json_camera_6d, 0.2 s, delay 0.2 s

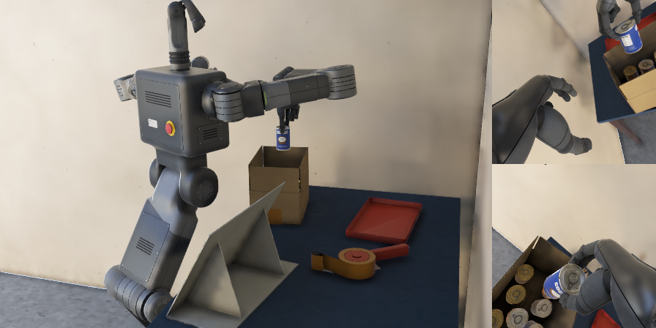R 138 -131 2136, -2 96 27, 18 -26 95, 45, tips 15 16 124, 24 76 125, 6 76 125, -10 42 56, -22 42 50. L -41 -227 2326, 21 94 28, -98 18 13, 75, tips 15 -2 124, 24 -92 125, 6 -91 125, -10 -40 66, -21 -39 59. Base. Camera 1592, -4 -95 -30
{"right": {"position": [0.138, -0.131, 2.136], "rotation": [-0.983, -0.069, 0.169, 0.181, -0.260, 0.948], "gripper": 0.045, "thumb": [0.015, 0.016, 0.124], "index": [0.024, 0.076, 0.125], "middle": [0.006, 0.076, 0.125], "ring": [-0.010, 0.042, 0.056], "little": [-0.022, 0.042, 0.050]}, "left": {"position": [-0.041, -0.227, 2.326], "rotation": [-0.068, 0.303, -0.950, -0.975, 0.181, 0.128], "gripper": 0.075, "thumb": [0.015, -0.002, 0.124], "index": [0.024, -0.092, 0.125], "middle": [0.006, -0.091, 0.125], "ring": [-0.010, -0.040, 0.066], "little": [-0.021, -0.039, 0.059]}, "base": [0.000, 0.000, 0.000]}

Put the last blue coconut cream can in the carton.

{"right": {"position": [0.134, -0.027, 2.176], "rotation": [-0.985, -0.064, 0.161, 0.173, -0.265, 0.949], "gripper": 0.031, "thumb": [0.017, 0.039, 0.119], "index": [0.022, 0.064, 0.123], "middle": [0.006, 0.064, 0.122], "ring": [-0.010, 0.043, 0.056], "little": [-0.022, 0.042, 0.050]}, "left": {"position": [-0.040, -0.227, 2.325], "rotation": [-0.068, 0.305, -0.950, -0.975, 0.181, 0.128], "gripper": 0.075, "thumb": [0.015, -0.002, 0.124], "index": [0.023, -0.092, 0.125], "middle": [0.006, -0.091, 0.125], "ring": [-0.010, -0.040, 0.067], "little": [-0.021, -0.039, 0.059]}, "base": [0.000, 0.000, 0.000]}
